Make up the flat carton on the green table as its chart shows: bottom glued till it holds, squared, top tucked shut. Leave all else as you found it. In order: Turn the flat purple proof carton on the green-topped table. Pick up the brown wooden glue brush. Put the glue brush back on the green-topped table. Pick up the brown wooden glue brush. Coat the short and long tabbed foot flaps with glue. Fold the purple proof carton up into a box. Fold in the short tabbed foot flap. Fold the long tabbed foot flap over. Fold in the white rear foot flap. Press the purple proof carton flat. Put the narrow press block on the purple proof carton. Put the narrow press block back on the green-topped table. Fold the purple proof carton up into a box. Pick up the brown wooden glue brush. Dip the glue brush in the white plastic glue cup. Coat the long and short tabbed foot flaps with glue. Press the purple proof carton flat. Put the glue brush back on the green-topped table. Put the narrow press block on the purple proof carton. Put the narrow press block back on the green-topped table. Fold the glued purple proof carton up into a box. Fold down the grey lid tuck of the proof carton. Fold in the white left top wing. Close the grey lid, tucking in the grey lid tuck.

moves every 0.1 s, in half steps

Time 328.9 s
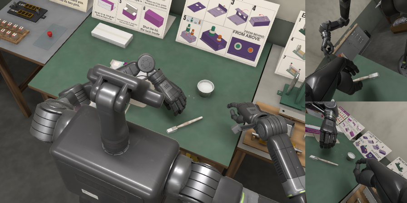C554 R586755410491598518486481597000t532578595i528609622m505540564r490538559l478537554e611725302 L528772434528596490435527571028t515474625i521431626m504432625r487431622l472430610e434752434

L452478511487462482500
L452478511487464482500
L452478511487464482500
L452478511486464480500
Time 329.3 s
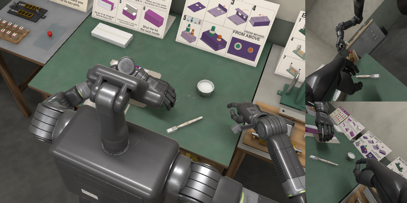C554 R586755410491598518486481597000t532578595i528609622m505540564r490538559l478537554e611724302 L520767436541591490423540550028t515474625i521431626m504432625r487431622l472430610e419756427

L452478511486462480500
L452478511487464482500e421506453
L452478511487464482500
L452478511487464482500
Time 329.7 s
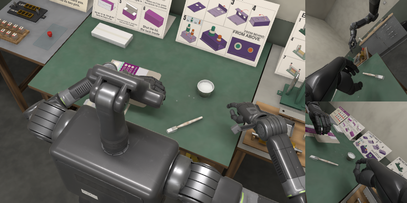C554 R586755410491598518486481597000t532578595i528609622m505540564r490538559l478537554e611725302 L511763439554584494420554527028t515474625i521431626m504432625r487431622l472430610e404758418

L453478509486462480500
L453478509487464482500
L455480508487464482500
L456480510487464482500
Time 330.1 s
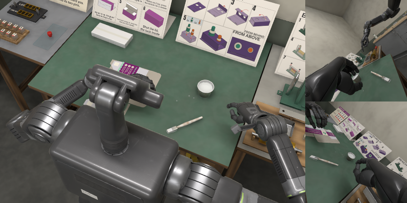C554 R586755409491598518485481597000t532578595i528609622m505540564r490538559l478537554e611724302 L503759441565576502424565502028t515474625i521431626m504432625r487431622l472430610e391758406

L456480510487464482500
L456478510487464482500
L456478510487462482500
L456480510487462482500
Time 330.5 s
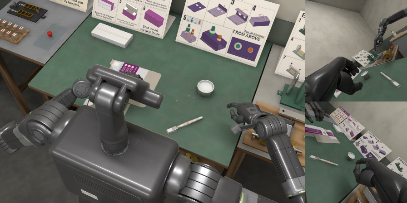C554 R586755409491598518485481597000t532578595i528609622m505540564r490538559l478537554e611724302 L495754443572569512434572479028t515474625i521431626m504432625r487431622l472430610e383757394

L458480509489464481500
L472488506492478488500
L488494503497490495500
hold
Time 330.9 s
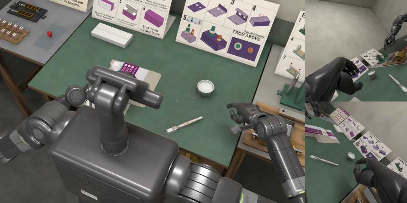C554 R586755409491598518486481597000t532578595i528609622m505540564r490538559l478537554e611725302 L490752444574564519443576467028t515474625i521431626m504432625r487431622l472430610e380757384

hold
hold
L501500502
hold
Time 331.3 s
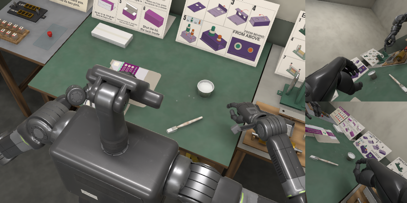C554 R586755409491598518485481597000t532578595i528609622m505540564r490538559l478537554e611725302 L490752444574564520443576467028t515474625i521431626m504432625r487431622l472430610e380757384

L504502503
hold
hold
hold
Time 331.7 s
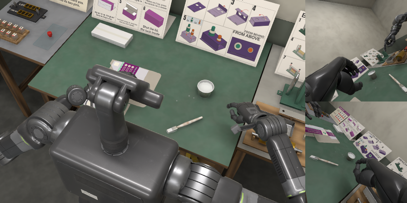C554 R586755409491598518485481597000t532578595i528609622m505540564r490538559l478537554e611725302 L491752444574564520443576467028t515474625i521431626m504432625r487431622l472430610e380757384

hold
Lt512495500i500491501m500496501r500499500
Lt537478493i502467498m499477504r499488502l499496500
Lt549458478i504445487m499445498r498462500l495482498
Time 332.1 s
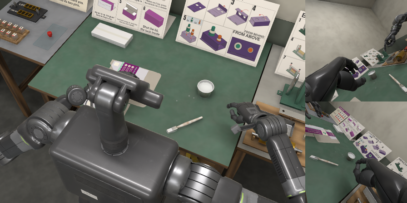C554 R586755409491598518485481597000t532578595i528609622m505540564r490538559l478537554e611725302 L491752444574564520443576467034t542462623i522409626m504417629r487423623l471427610e380757384

Lt537444462i504444476m500432484r497446491l491467491
Lt504442456i503461476m501443474r496442476l491461483
Lt488461469i502480483l494471483
Lt490482485m501490491r499483486l498485488
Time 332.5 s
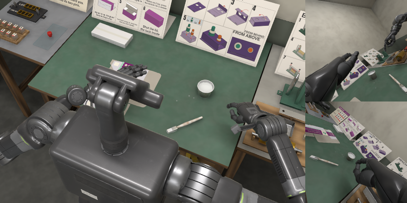C554 R586755409491598518485481597000t532578595i528609622m505540564r490538559l478537554e611725302 L491752444574564520443576467030t560399576i526359600m504350605r482359602l461384593e380757384

Lt495498500i501501500m500504503r500497496
Lt498508510i502508508m500542522r501522515l500505504
Lt490515516i502521517m500593506r505575516l505538515
Lt481519515i502524517m501600460r507600478l514574497
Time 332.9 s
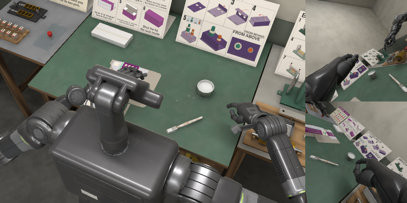C554 R586755409491598518485481597000t532578595i528609622m505540564r490538559l478537554e611725302 L491752444574564520443576467000t551409588i529373612m504423623r486412621l466407603e380757384

Lt477516509m501561438r506575443l515570463
Lt486509503l505540454
Lt494504501i500507504m500500484l506507468
Lt499502501m500500496r500500493
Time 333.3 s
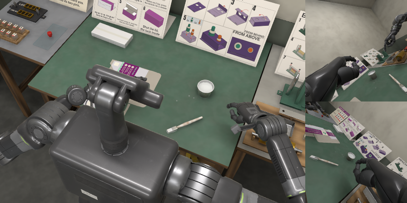C554 R586755409491598518485481597000t532578595i528609622m505540564r490538559l478537554e611725302 L491752444574564520443576467000t533421594i529388620m505460565r490464562l478463557e380757384

Lr500498496l501499495
Lt500501500 B498505500
Lr500499499l500500499 B494514500
L497500504 B489525500
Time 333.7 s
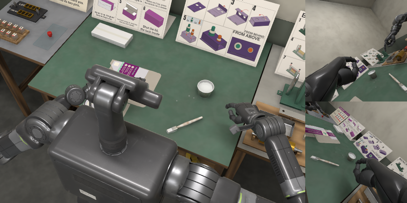C554 R583755410490598518486481597000t532578595i528609622m505540564r490538559l478537554e608725303 L488752444574564520443575467000t533422594i529390622m505460564r490462559l478463554e378757384

B484536500
B479546500
B476554500
B474558501
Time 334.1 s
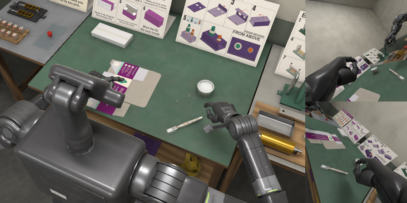C554 R561755410491598518485481597000t532578595i528609622m505540564r490538559l478537554e589725303 L466752445574564520443576467000t533422594i529390622m505460564r490462559l478463554e359757384

B472563501
B471564500
B472563500
B473560500
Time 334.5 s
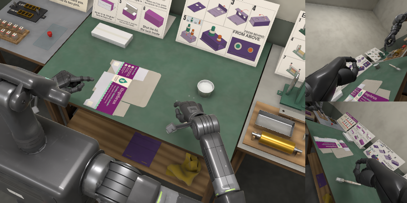C554 R532755411491598518485481597000t532578595i528609622m505540564r490538559l478537554e561725304 L437752445574564520443576467000t533422594i529390622m505460564r490462559l478463554e331757385

B475556501
B478549500
B482540500
B486531500
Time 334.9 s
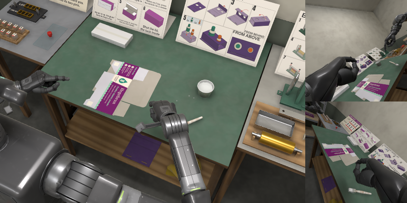C554 R511755411491598518485481597000t532578595i528609622m505540564r490538559l478537554e539725304 L416752446574564520444576467000t533422594i529390622m505460564r490462559l478463554e308757385

B491520500
hold
hold
hold
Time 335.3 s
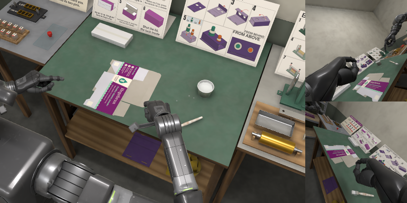C554 R508755411491598518485481597000t532578595i528609622m505540564r490538559l478537554e533725304 L413752446574564520443576467000t533422594i529390622m505460564r490462559l478463554e303758386

R498516543 L501516506486496502500 B500501500
R487528586 L490534511469492505500
R480538618 L486548518459490506500
R482540621 L489546518459488506500
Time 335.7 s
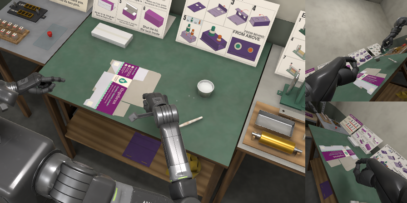C554 R506760426491598518485481597000t532578595i528609622m505540564r490538559l478537554e530737318 L411759447572569510443566451000t533422594i529390622m505460564r490462559l478463554e304759385

R485542620 L495544518460488508500
R488542616 L496542515460488508500
R488542616 L494540516460490508500
R487544614 L493540519460490508500
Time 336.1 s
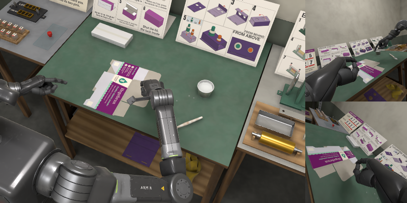C554 R503768448490598518485481597000t532578595i528609622m505540564r490538559l478537554e523746340 L410767450568573496445548432000t533422594i529390622m505460564r490462559l478463554e308762384

R486550612 L494540520460490508500
R489560600 L495538518462490509500
R492584568 L496524511474492506500
R498598534 L500508504
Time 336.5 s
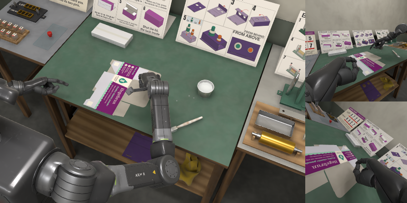C554 R501781465491598517485481597000t532578595i528610622m505540564r490538559l478537554e515749357 L409774453565574484447529420000t533422594i529390622m505460564r490462559l478463554e311764388

R501576506
R502536499
hold
hold
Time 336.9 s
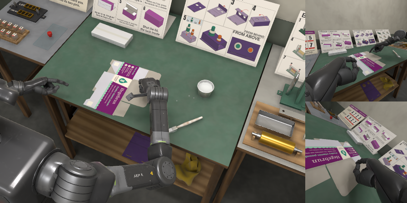C554 R501789466491598518485481597000t532578595i528610622m505540564r490538559l478537554e512752357 L410773452565574484448529420000t533422594i529390622m505460564r490462559l478463554e311764388

hold
hold
hold
R503498496 L500498496
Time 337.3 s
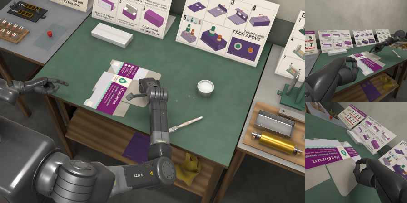C554 R501789466491598518485481597000t532578595i528610622m505540564r490538559l478537554e512752357 L410774452565574484447529420000t533422594i529390622m505460564r490462559l478463554e311764388

hold
R503498496
hold
hold
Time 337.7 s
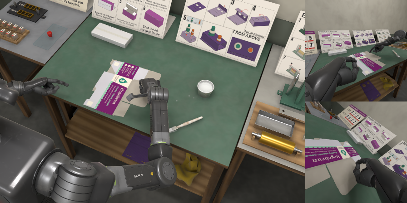C554 R502789465491598518485481597000t532578595i528610622m505540564r490538559l478537554e512752356 L409773452565574484447529420000t533422594i529390622m505460564r490462559l478463554e311764387

hold
R499516498 L497514466498498486500e496506449
R498534496 L495528432495496471500e487502402
R497540495 L492542407495494460500e482494376
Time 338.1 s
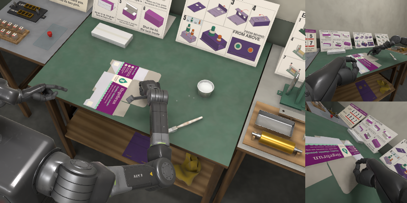C554 R501793465491598518485481597000t532578595i528610622m505540564r490538559l478537554e512753356 L409777444573566484452533419000t533422594i529390622m505460564r490462559l478463554e310764379

R500528496 L493538409494494459500e492490380
R502520495 L493542410494492459500e521500371
R503516492 L497542413492492460500e560510359
R505512491 L498540415495492460500e588510357
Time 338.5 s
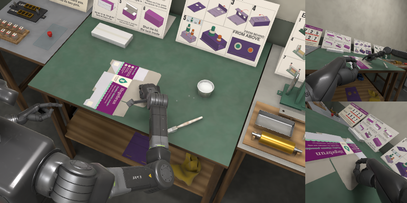C554 R501796464491598518485480597000t532578595i529611621m505540564r490538559l478537554e511754355 L409784427589543486467541415000t533422594i529390622m505460564r490462559l478463554e313764354

R503510488 L501536411494494459500e588500377
R494508472i500499500 L501534411496494458500e569490406
R483506455 L502538411496494458500e553488429
R474506444i500496501 L512544413495494460500e560492443
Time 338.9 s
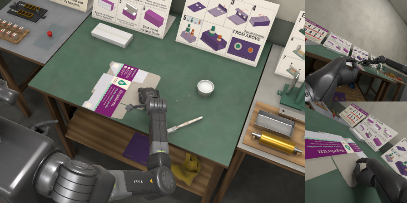C554 R500797458491598519485480597000t532578595i529614619m505540564r490538559l478537554e511755350 L409790410598517489483545412000t533422594i529390622m505460564r490462559l478463554e327763334

R471504443i500494502 L526554415495496465500e571502458
R471504443 L548564427497498475500e565514487
R471504443i501495502 L564576444500498485500e542526518
R471504443i501494502 L574580461499500494500e532532540
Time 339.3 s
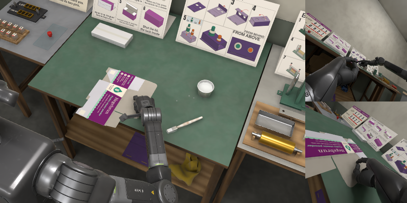C554 R495797447491598520486479597000t532578595i529613620m505540564r490538559l478537554e513758340 L418802397600501492492546411000t533422594i529390622m505460564r490462559l478463554e339765330

R469504444 L570576470e528534546
R470504441i500494503 L549550482e520522533
R470504441i500494503
R470504441i500493503
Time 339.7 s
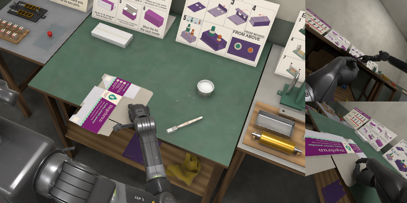C554 R489797437491598520486479597000t532578595i529612621m505540564r490538559l478537554e513759329 L426810394600501492492545411000t533422594i529390622m505460564r490462559l478463554e343769337

R471504447i500492503
R480506463496500500500
Ri499492503
hold
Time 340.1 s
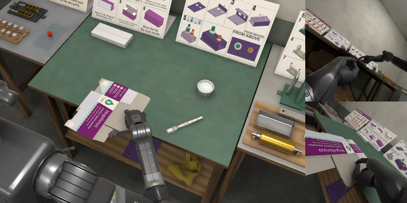C554 R486797431491598520486479597000t532578595i529611621m505540564r490538559l478537554e513759323 L426810394600501491492545411000t533422594i529390622m505460564r490462559l478463554e343769336

hold
hold
hold
L499500503
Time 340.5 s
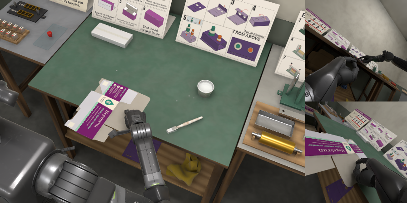C554 R486797431491598520486479597000t532578595i529611621m505540564r490538559l478537554e513759323 L426810394600502491492545411000t533422594i529390622m505460564r490462559l478463554e343769337

Ri500492502 L498502505
hold
Ri500491502
hold
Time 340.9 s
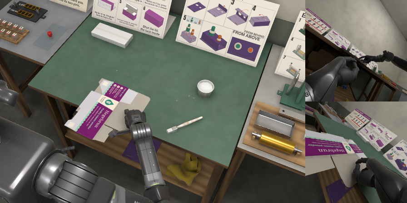C554 R486797431491598519486479597000t532578595i529610621m505540564r490538559l478537554e513759323 L426811394600501491492545411000t533422594i529390622m505460564r490462559l478463554e343770337

hold
Ri499491503
Ri499492503
L507498510500502500500
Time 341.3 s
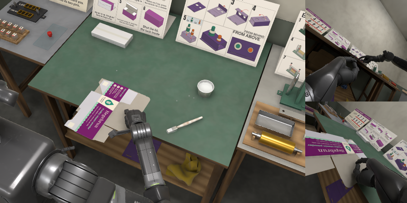C554 R486797431491598519486479597000t532578595i529610621m505540564r490538559l478537554e513759323 L426811394600502491492545411000t533422594i529390622m505460564r490462559l478463554e343770337

Ri499491503 L528498540500512500500
L548498564500518500500
Ri499492503 L554496568500516500500
L550494550
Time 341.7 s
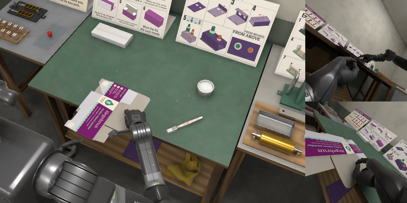C554 R486797431490598520486479597000t532578595i529609622m505540564r490538559l478537554e513759323 L434810404598501482484545412000t533422594i529390622m505460564r490462559l478463554e345774347

L546492538e522514534
L541488531
L525480521497500504500
Ri499493502 L510470507494498507500
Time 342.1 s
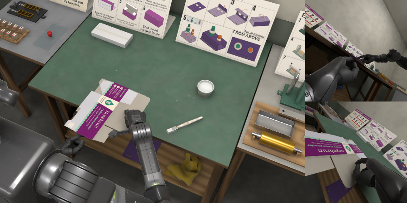C554 R486797431490598520486479597000t532578595i529609622m505540564r490538559l478537554e513759323 L441807409598502482483544412000t533422594i529390622m505460564r490462559l478463554e349776352

L497462499491498513500
L496458497488496517500i500499499
Ri499494502 L496456500487496519500
L498456501484496518500
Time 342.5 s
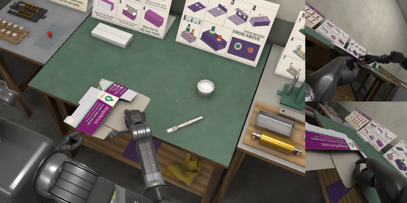C554 R486797431490598520486479597000t532578595i529609622m505540564r490538559l478537554e513759323 L441800408598512483480535409000t533422594i529390621m505460564r490462559l478463554e341773346

L500456504482494519500
Ri499494502 L503456507482494519500
L505458511485494520500
L506458513485494520500
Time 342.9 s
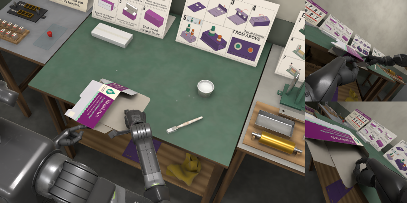C554 R486797431490598520486479597000t532578595i529609622m505540564r490538559l478537554e513759323 L441792409596523485479522405000t533422594i529390621m505460564r490462559l478463554e330771349

L508460516484492518500
Ri499495502 L508460518484492518500e447496613
L512464521484492518500
L512468521482492519500i500500501
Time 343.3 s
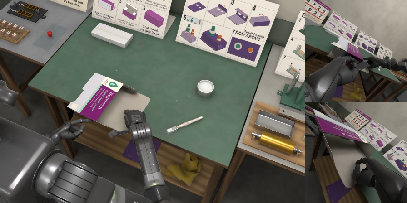C554 R486797431490598520486479597000t532578595i528609622m505540564r490538559l478537554e513759323 L443785412594533487483510402000t533422594i529390621m505460564r490462559l478463554e320771369

L515472522483490519500
L515472524483490521500i500501500
L518474525483490521500i500499499
L517478523484492518500i500499499
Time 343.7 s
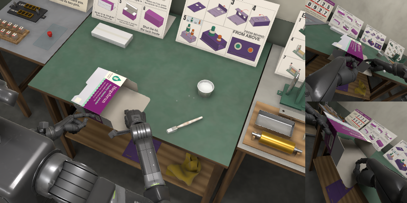C554 R486797431490598520486479597000t532578595i528610622m505540564r490538559l478537554e513759323 L446781416589543488489497401000t533422594i529390621m505460564r490462559l478463554e323771385

L511488515490496511500i500499500
hold
hold
hold
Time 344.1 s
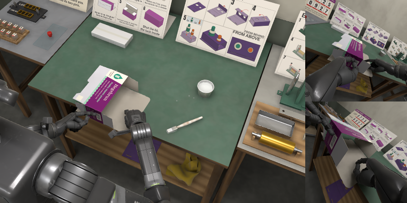C554 R486797431490598520486479597000t532578595i528610622m505540564r490538559l478537554e513759322 L447780417588546488490493401000t533422594i529390622m505460564r490462559l478463554e325772389

hold
Ri500495501
hold
hold
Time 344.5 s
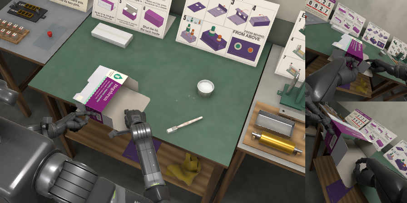C554 R486797431490598520486479597000t532578595i529610621m505540564r490538559l478537554e513759322 L447780417588546488490493401000t533422594i529390622m505460564r490462559l478463554e325772389

hold
hold
Ri499494502
hold
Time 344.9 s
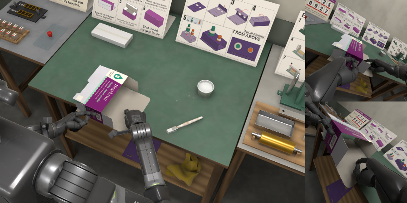C554 R486797431490598519486479597000t532578595i529610621m505540564r490538559l478537554e513759323 L447780417588546488490493401000t533422594i529390622m505460564r490462559l478463554e325772389

hold
L486498489
L467496482
Ri499494503 L438498491
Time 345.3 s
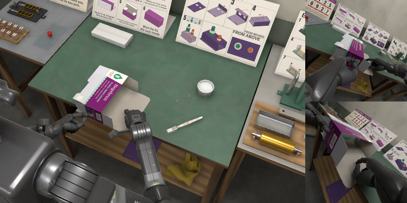C554 R486797431490598520486479597000t532578595i529610621m505540564r490538559l478537554e513759323 L443780415588546488490493401000t533422594i529390622m505460564r490462559l478463554e323771387

L414500514
L397502535e391416546
L393500550e391396564
Ri500495502 L400498564e405384571
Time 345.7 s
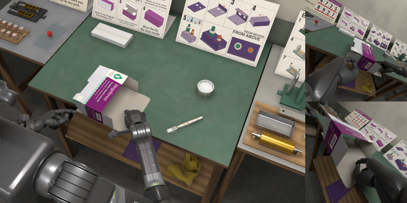C554 R486797431490598520486479597000t532578595i528609622m505540564r490538559l478537554e513759322 L424780421588546488490493401000t533422594i529390622m505460564r490462559l478463554e304757394

L410496577e422388556
Ri500496501 L435488592e451398565
Ri500495501 L458484608e476412575
Ri500496501 L480476618e499426582
